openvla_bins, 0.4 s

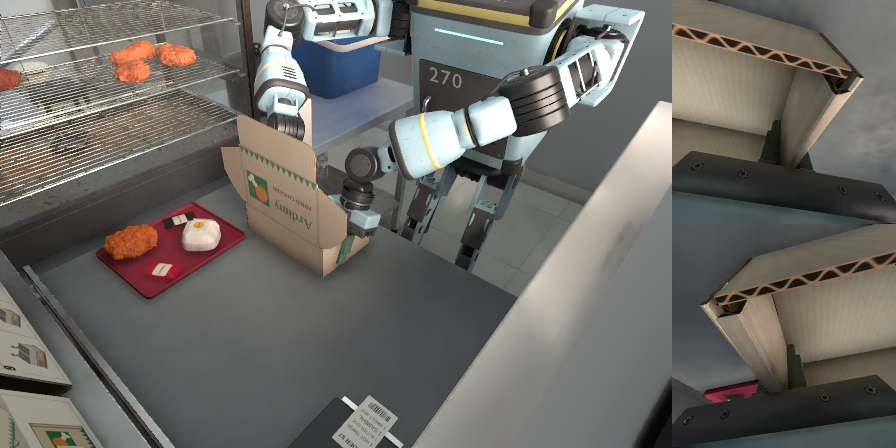R -171 -26 1018, -27 89 36, 75 43 -50, 9. L 3 69 895, -28 90 34, 75 42 -51, 10. Base. Camera 630, 3 -79 -61

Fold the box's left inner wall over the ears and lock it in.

128 128 128 128 128 128 19 128 128 128 128 127 128 20 128 128 128
